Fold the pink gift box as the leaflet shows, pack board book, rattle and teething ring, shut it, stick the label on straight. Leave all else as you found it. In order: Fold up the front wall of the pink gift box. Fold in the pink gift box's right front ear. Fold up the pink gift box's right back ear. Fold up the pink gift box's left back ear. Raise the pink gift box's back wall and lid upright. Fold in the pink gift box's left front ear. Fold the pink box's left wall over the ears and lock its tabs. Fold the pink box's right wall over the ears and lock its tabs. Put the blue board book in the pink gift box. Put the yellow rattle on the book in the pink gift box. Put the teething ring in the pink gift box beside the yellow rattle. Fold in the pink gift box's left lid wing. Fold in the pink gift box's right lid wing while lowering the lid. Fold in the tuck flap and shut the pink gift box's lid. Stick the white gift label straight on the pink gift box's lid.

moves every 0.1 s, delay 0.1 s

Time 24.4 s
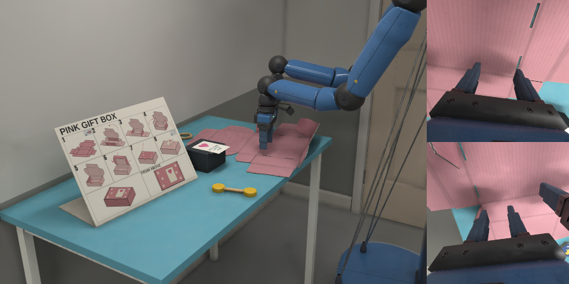C521 R552656719491599505464502407046e637608712 L540668683499600500464500407060e604608634

R512517476500500502500 L465503458499500503470
R511525479500500502500 L465503459499500503469
R507530487 L469502463
R503531495 L475501469499500502500
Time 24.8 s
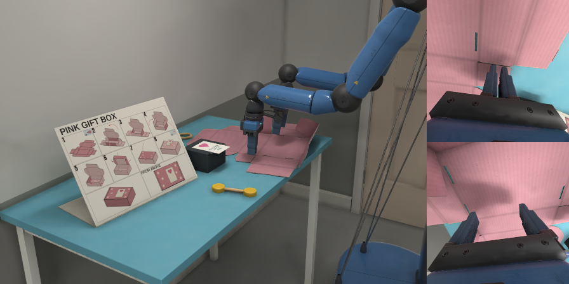C521 R558663708488599506464501407083e645611709 L525669664495600499464497407003e599607628

R501523500 L486500482
R500513501 L496500495
R500509500
R500508500 L500500501
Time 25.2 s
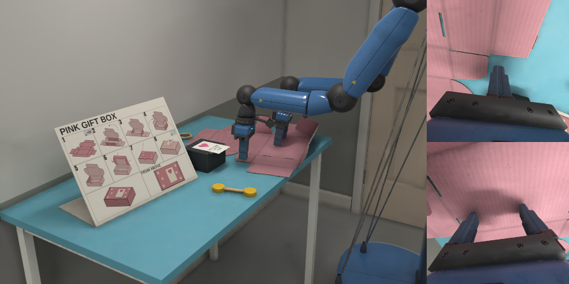C521 R558674707487599506464501407083e646612708 L518670655494600498464496407000e596606626

R500510500
R501513500500500500500
R501514500
hold
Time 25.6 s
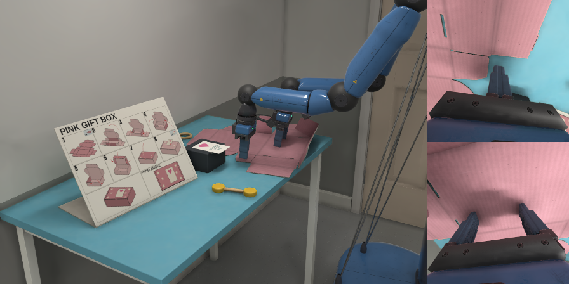C521 R558674707486599505464500407083e645611708 L519669655493600498464496407000e596605626

hold
hold
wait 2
L497502500
L496502500
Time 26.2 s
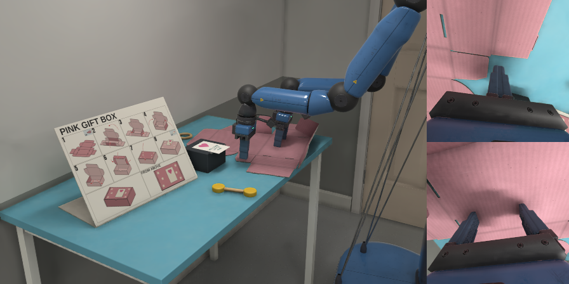C521 R558674707487599505464500407083e645612708 L519669655493600498464496407000e596606626

hold
hold
L498512503
L499521505
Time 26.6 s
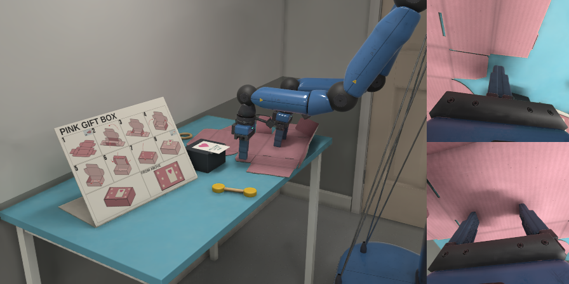C521 R558674707487599505464500407083e645612708 L518670655493600498464496407000e595605626

L500516506
L500506506
L500503504
L499505502
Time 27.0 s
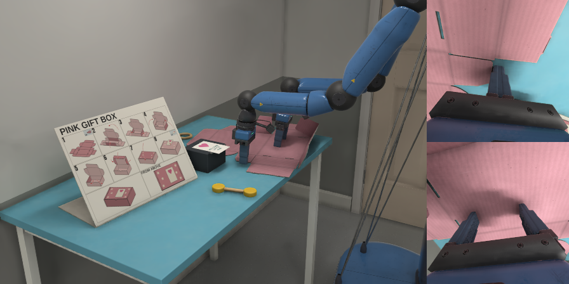C521 R558674707487599505464500407083e645612708 L519675658493600498464496407000e595605627

L500504503
L500504506
L500504505
L500503505
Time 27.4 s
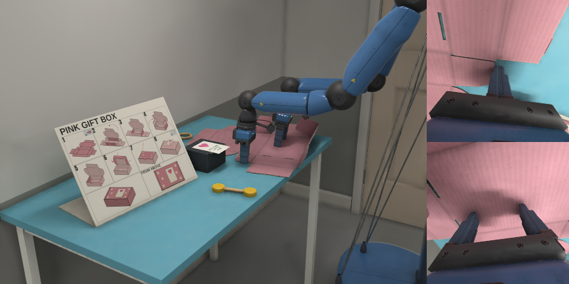C521 R558674707487599505464500407083e645612708 L519675658493600498464495407000e595605628

L500497505
L500490505
L501483508
L502480510
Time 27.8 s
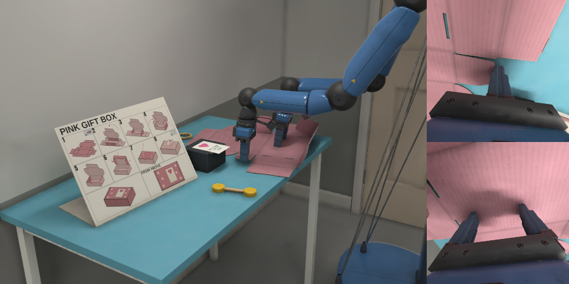C521 R558674707487599505464500407083e645612708 L519672658493600497464495407000e595605628

L503481513
L503485512
L497497498
L491512483
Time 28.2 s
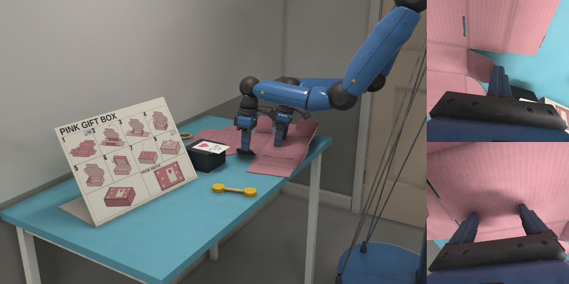C521 R558674707487599505464500407083e645612708 L521663662493600497464495407000e596605629

L490525482
L494530490
L500517504
L504499515
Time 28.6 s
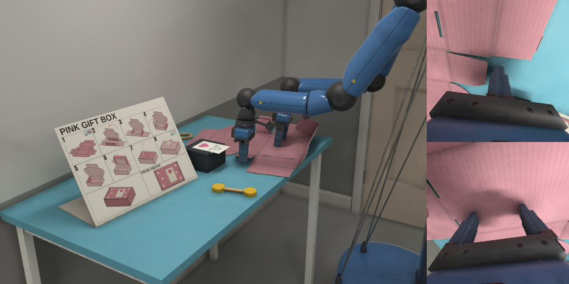C521 R558674707487599505464500407083e645612708 L518673656494600498464496407000e595605627

L505486518
L505479517
L507479523501500499500
L510482529
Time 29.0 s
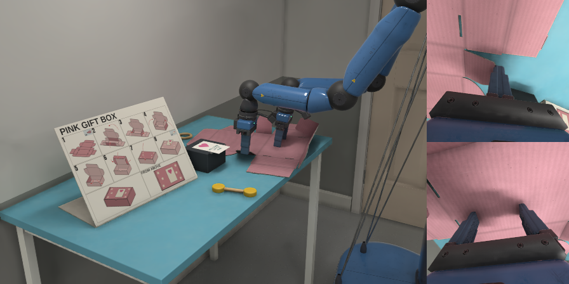C521 R558674707487599505464500407083e645612708 L521665662493600497465495406000e596605628

L513489537
L515500541
L512507539
L511516535
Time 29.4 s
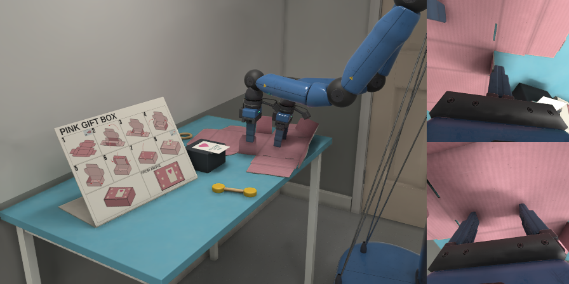C521 R558674707487599505464500407083e645612708 L527661678493600498465496407000e597604634

L509523528
L506526520
L503523512
L500517505
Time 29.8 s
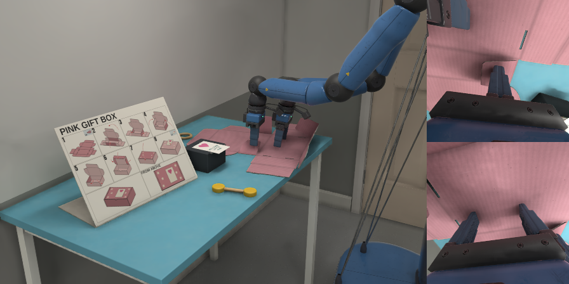C521 R558674707487599505464500407083e645612708 L531671688494600498464496407000e596601640

L499510502
hold
hold
R500515500 L496488497
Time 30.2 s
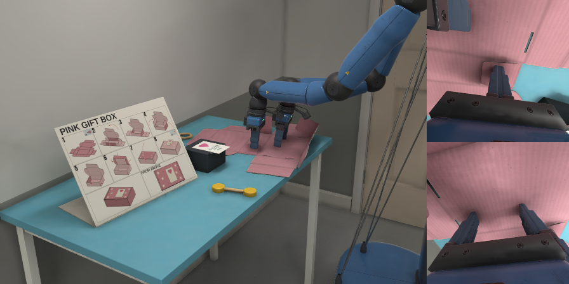C521 R558674707486599505464500407083e645612708 L531673689494600498465496407000e596601641

R500516500 L494471494
R501517500 L490459490
L486458488
R501518500 L471471492501500498500
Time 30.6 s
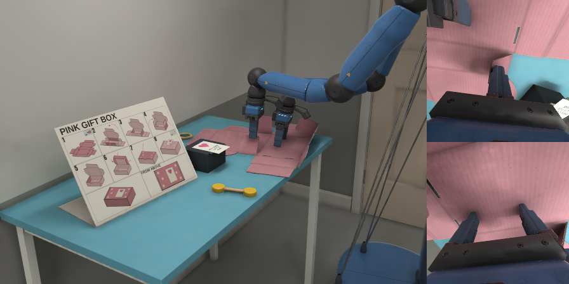C521 R558674707487599505464500407083e645612708 L529659686493600499464497407000e596602639

L457489497
L457505500501500498500
L466517501501500498500
L480526501501500499500
